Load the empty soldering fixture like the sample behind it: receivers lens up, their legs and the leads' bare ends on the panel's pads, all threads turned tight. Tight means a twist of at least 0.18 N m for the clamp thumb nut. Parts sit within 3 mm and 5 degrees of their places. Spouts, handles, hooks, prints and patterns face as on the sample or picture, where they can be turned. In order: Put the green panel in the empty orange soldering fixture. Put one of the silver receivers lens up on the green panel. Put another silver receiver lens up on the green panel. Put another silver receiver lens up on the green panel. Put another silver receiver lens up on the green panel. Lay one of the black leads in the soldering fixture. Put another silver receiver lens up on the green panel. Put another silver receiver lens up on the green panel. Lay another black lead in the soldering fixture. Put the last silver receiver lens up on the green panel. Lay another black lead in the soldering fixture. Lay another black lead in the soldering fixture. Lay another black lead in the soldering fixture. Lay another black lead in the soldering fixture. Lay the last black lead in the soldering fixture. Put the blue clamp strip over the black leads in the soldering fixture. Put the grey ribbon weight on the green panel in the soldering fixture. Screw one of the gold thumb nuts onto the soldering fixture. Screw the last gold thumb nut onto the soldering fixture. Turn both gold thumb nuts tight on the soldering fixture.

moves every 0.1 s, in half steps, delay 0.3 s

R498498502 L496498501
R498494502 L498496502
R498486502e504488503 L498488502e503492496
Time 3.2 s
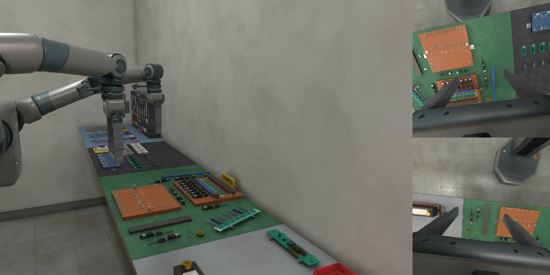C513 R432568486500600500461500592128e381494418 L441574616500600500461500592128e366521654

R496474501e504476503 L498474502e503480496
R496462501e504462503 L496460499e503464496
R496450501e504454503 L496450499e503456496
R496440501e503446505 L496440501e503450495
R498436502e503444505 L498436502e503448495
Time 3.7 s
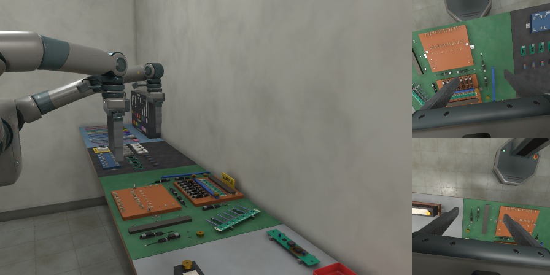C513 R432565486500600500461500592128e381491418 L441572616500600500461500592128e366517654

R498440502e503444505 L498440502e503448495
R498446500e505448505 L496446501e503450496
R496448499e505448505 L496448501e503452496
R496446501e505448505 L496448501e503452496
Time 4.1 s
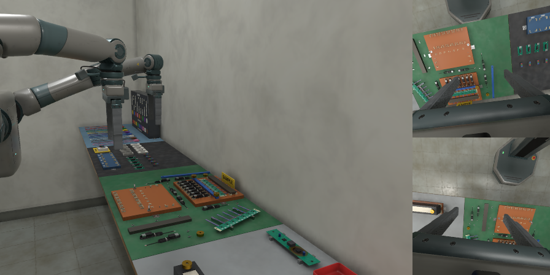C513 R432556486500600500461500592128e381484418 L441563616500600500461500592128e366510654

R496444501e505448505 L498446502e505452497
R498444502e505448505 L498446502e505452497
R498448502e505448503 L498448502e505452497
R498446502e505446505 L496446501e503450496
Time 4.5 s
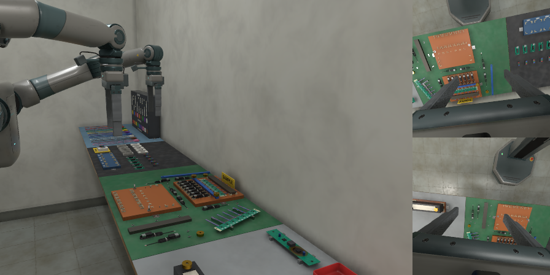C513 R432547486500600500461500592128e381475418 L441553616500600500461500592128e366500654

R496446501e505448505 L496446501e503450496
R496448501e503448505 L496448501e503452496
R496450501e505450503 L496450501e505456497
R498450502e505450503 L496450501e505454497
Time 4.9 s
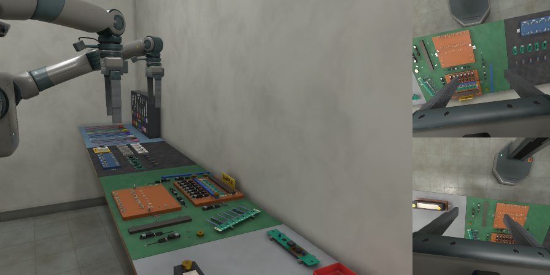C513 R432537486500600500461500592128e381465418 L441544616500600500461500592128e366491654

R498448502e505450503 L498448502e505454497
R498448502e505448505 L498448502e505452497
R496450501e505448503 L496450499e505452497
R496456501e507450504 L496458499e504454499
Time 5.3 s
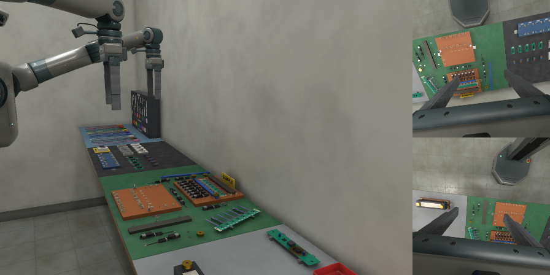C513 R432528486500600500461500592128e381456418 L441535616500600500461500592128e366482654

R496466501e507462504 L496468501e504466499
Re505476503
L498492502
hold
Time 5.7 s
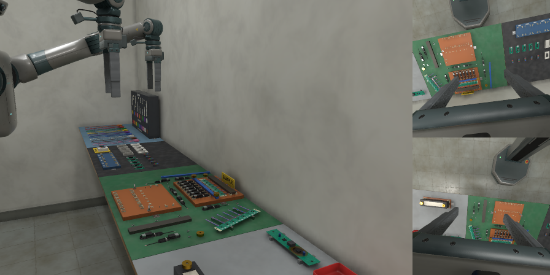C513 R432520486500600500461500592128e381447418 L441526616500600500461500592128e366473654

hold
hold
hold
B504498500
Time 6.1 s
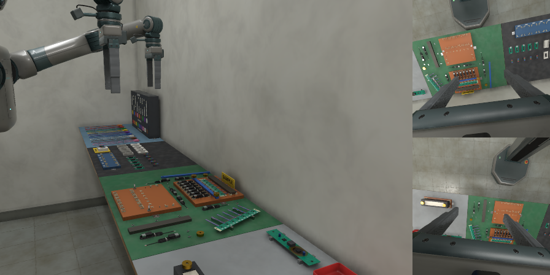C513 R432518486500600500461500592128e381444418 L441525616500600500461500592128e366471654

B512494500
B522489500
B532485500
B540481500
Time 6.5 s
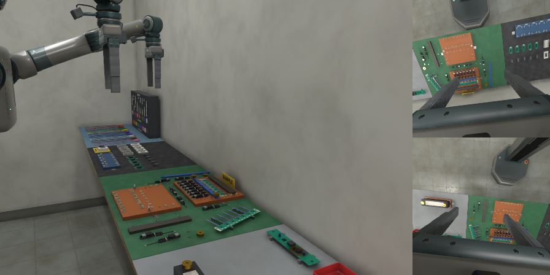C513 R432517486500600500461500592128e382444417 L442524616500600500461500592128e366471654

R504500499 B545479500
B547477499
B547478499
B543479500
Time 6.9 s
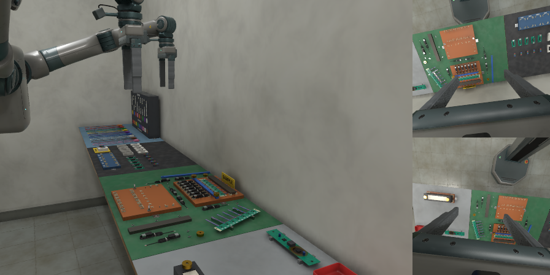C513 R450518485500600500461500592128e396444417 L459525616500600500461500592128e381471653

B538482500
B530485500
B521490500
B511495500
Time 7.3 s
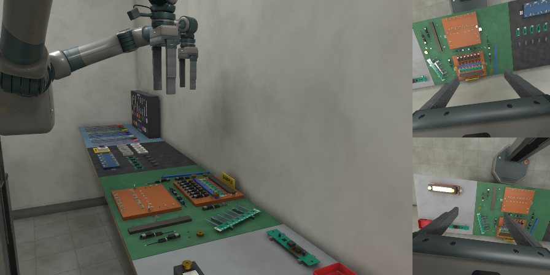C513 R472518484499600500461500592128e418444416 L482525614500600500461500592128e403470652

hold
hold
hold
hold
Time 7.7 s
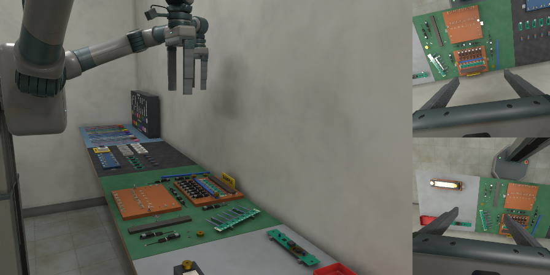C513 R481518483499600500461500592128e429444415 L491525614499600500461500592128e414470652

hold
hold
hold
hold
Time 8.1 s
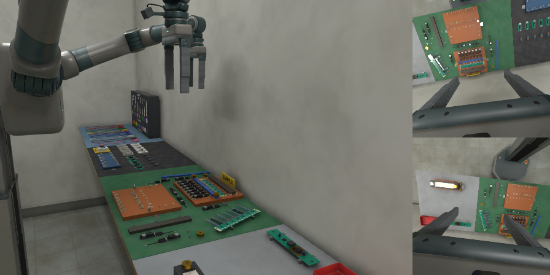C513 R479517484500600500461500592128e429444415 L489524614500600500461500592128e414470652

hold
R496498501 L496498501 E503510
E510536
E518569
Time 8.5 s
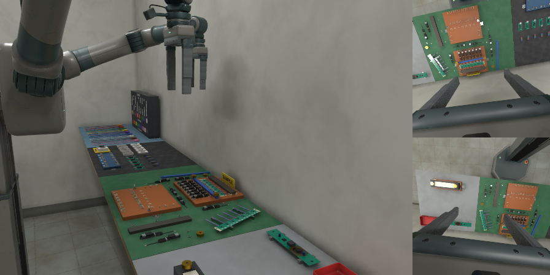C513 R480518483500600500461500592128e429444415 L490524614500600500461500592128e414471652

E526597
E529609
E527601
E520574
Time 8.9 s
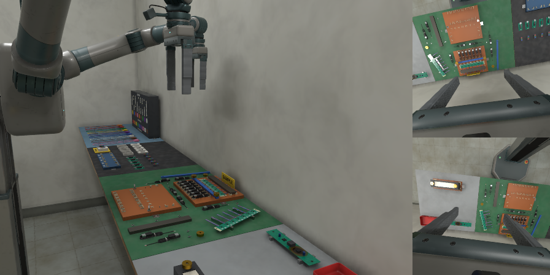C513 R480518483500600500461500592128e429444415 L490525614500600500461500592128e414471652

hold
hold
hold
hold
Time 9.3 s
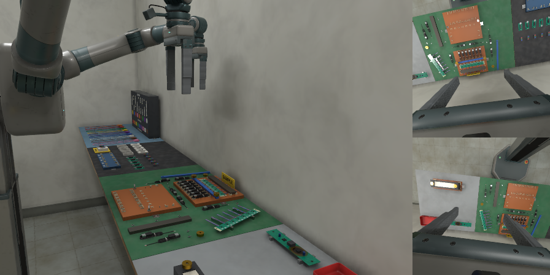C513 R480518483500600500461500592128e429444415 L490524614500600500461500592128e414471652

hold
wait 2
B500496500
B501485500
B502470500
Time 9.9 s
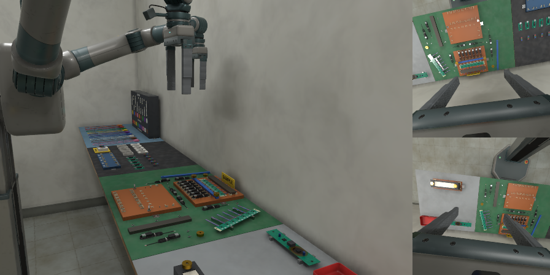C513 R480518483500600500461500592128e429444415 L490525614500600500461500592128e414471652

B502459500
B502456500
B502462500
B501474500
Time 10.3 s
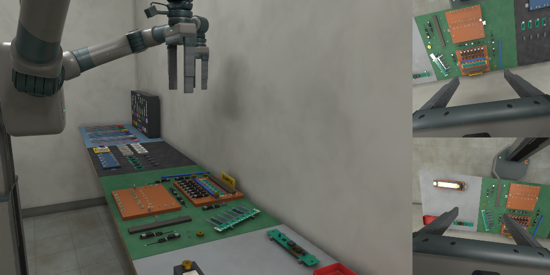C513 R483517478500600499461501592128e432444410 L493525608500600499461501592128e417471646

hold
hold
hold
hold
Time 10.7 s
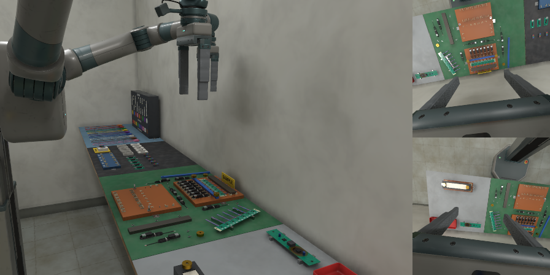C513 R492519460499600501461499592128e439444395 L501525590499600501461499592128e424471631

hold
hold
hold
hold
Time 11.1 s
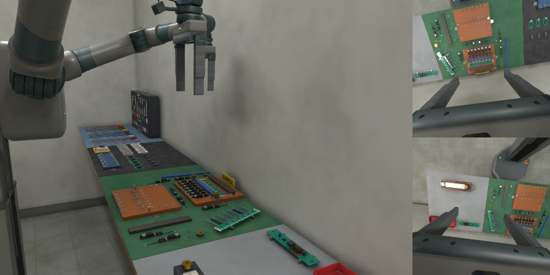C513 R490518465500600500461500592128e439444395 L499525595500600499461500592128e424471632

hold
hold
hold
hold
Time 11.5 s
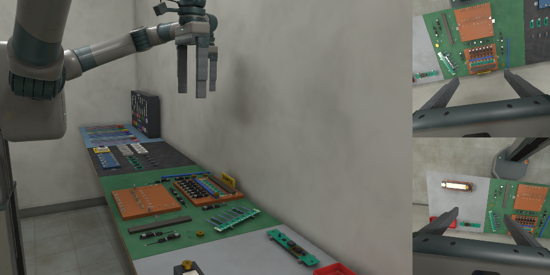C513 R490518462500600500461499592128e439445395 L500525593500600500461500592128e424471631

L499498497
hold
R496498499
R498500495502502501500 L494498504
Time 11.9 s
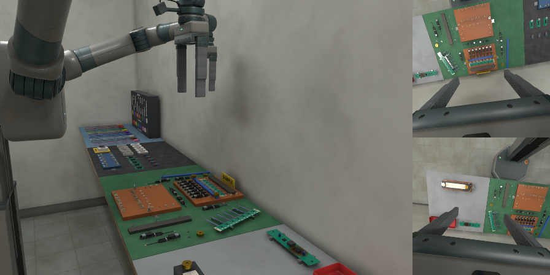C513 R490518463500600500461500592128e439444395 L500525594500600500461500592128e424471632

R499506487502504501500
R503510475504506501500e496518481
R504516467506506502500e494524476
R506520462507508503500e493530469
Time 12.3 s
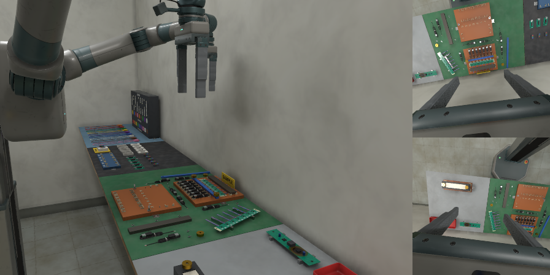C513 R490518462499600501461499592128e439445394 L499525594500600500461500592128e424471632

R506526457509508504500e492540465
R505534455509510504500e491546462
R503542452511510504500e491556458
R502550451512512507500e491562456
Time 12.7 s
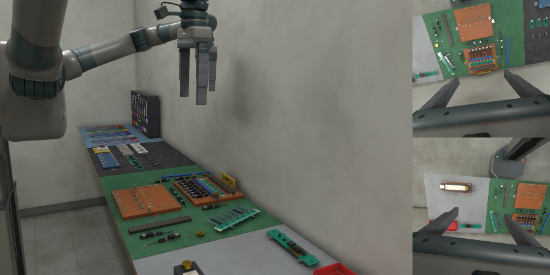C513 R492522456498600505465495594128e437450389 L500524594500600500461500592128e424471632

R500558451512510507500e491572456
R499568452514510509500e493580457
R497578458515508510500e494588459
R496586466515508510500e497594463
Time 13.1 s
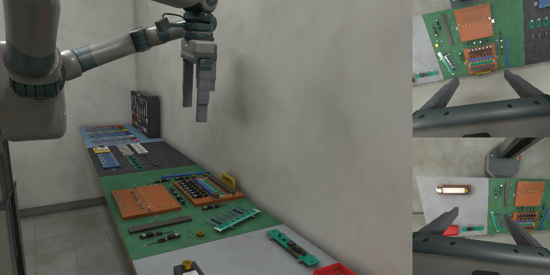C513 R493530448495599513472486595128e435460381 L499524594500600500461500592128e424471632

R495596474517506511500e500604466
R493602484517506513500e504610472
R495610496517504513500e512618481
R496616509515502512500e517622489
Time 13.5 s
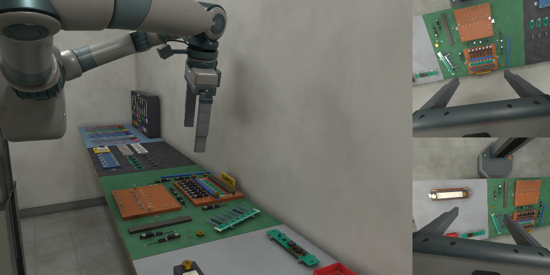C513 R493544440490597523478475594128e433476373 L500525594500600500461500592128e424471632

R500620523514500509500e526626499
R503618537512500509500e532632510
R508614550510498506500e537630521
R515606561507496505500e545620532
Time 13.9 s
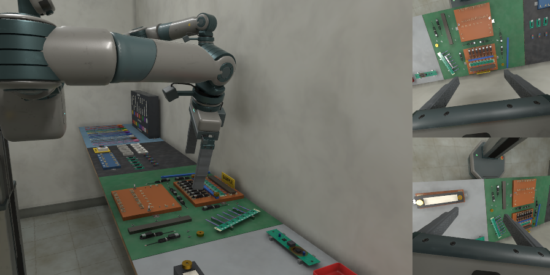C513 R493564440483593534483463591128e434495369 L500524594500600500461500592128e424471632

R518600571504494501500e556606545
R520592583502492501500e559596553
R521586590500490500500e564584561
R521578596499486497500e570572570
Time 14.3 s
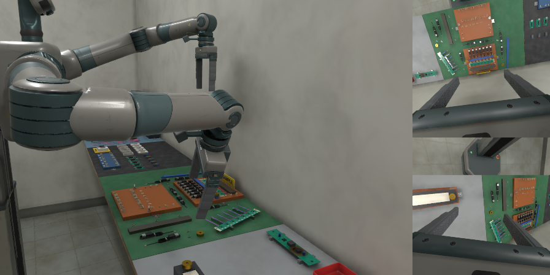C513 R496587450478589539483457589128e442521373 L500525594500600500461500592128e424471632

R521572600495484496500e573560577
R521564602494482493500e574550582
R521554602492480493500e576538587
R521546600491480490500e573526588
